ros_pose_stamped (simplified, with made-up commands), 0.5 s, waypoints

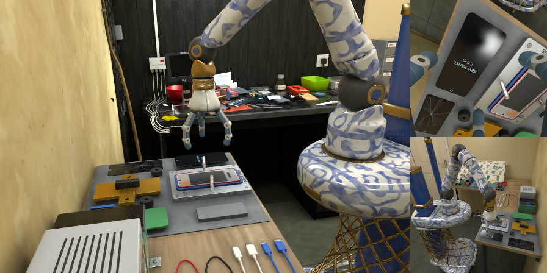R 401 -222 79, 1 5 -100, 25 97 5, 110, tips 0 -64 147, 54 31 147, -55 31 147. Base. Camera 748 570 418, -37 -86 -36, -91 41 -3
pose: {position: {x: 0.4006, y: -0.2215, z: 0.0795}, orientation: {x: 0.125, y: 0.992, z: 0.024, w: 0.004}}
gripper: {position: 0.1099}
thumb: {thumb_x: 0.0000, thumb_y: -0.0636, thumb_z: 0.1470}
index: {index_x: 0.0540, index_y: 0.0313, index_z: 0.1468}
middle: {middle_x: -0.0546, middle_y: 0.0312, middle_z: 0.1469}
base: {forward: 0.0000, left: 0.0000, turn_left: 0.000}

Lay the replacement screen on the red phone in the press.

pose: {position: {x: 0.3996, y: -0.2196, z: 0.0152}, orientation: {x: 0.122, y: 0.992, z: 0.019, w: 0.002}}
thumb: {thumb_x: 0.0000, thumb_y: -0.0635, thumb_z: 0.1471}
index: {index_x: 0.0538, index_y: 0.0322, index_z: 0.1466}
middle: {middle_x: -0.0545, middle_y: 0.0311, middle_z: 0.1470}
base: {forward: 0.0001, left: 0.0000, turn_left: 0.000}
